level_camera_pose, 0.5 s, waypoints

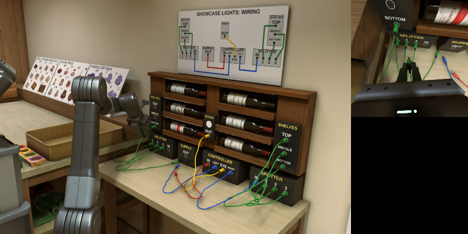R -144 485 1463, 27 85 46, 86 0 -50, 11. Base. Camera 1414, 0 26 97, 100 -1 0
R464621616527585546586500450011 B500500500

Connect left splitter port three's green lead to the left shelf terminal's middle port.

R458603628536585539573500432000
